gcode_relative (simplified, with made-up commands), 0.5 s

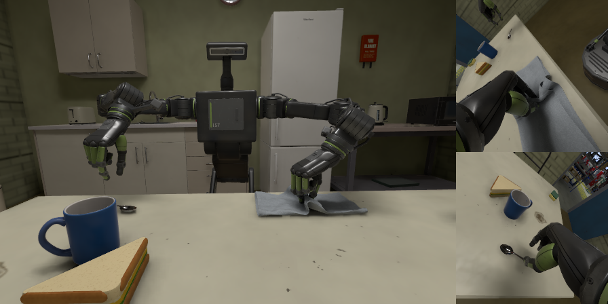R 583 -243 849, 0 0 -100, 99 -15 0, 14, tips 15 26 124, 15 68 125, 6 43 74, -10 40 66, -22 39 59. L 529 248 766, 0 0 -100, -9 100 0, 0, tips 15 -34 125, 16 -53 126, 7 -44 74, -10 -41 66, -21 -39 60. Camera 1056 93 989, -98 -9 -18, -9 100 -2

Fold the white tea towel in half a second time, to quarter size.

T1 G91 G1 X0.0 Y0.0 Z0.0 A0.0 B0.0 C0.0 S14.6
T2 G91 G1 X0.5 Y-0.3 Z10.5 A0.0 B0.0 C0.0 S0.6
T2 M100 (thumb) 0.4 -9.0 -2.3
T2 M100 (index) 1.3 7.4 -2.8
T2 M100 (middle) 0.0 -0.2 -1.0
T2 M100 (little) -0.2 -0.1 -1.5
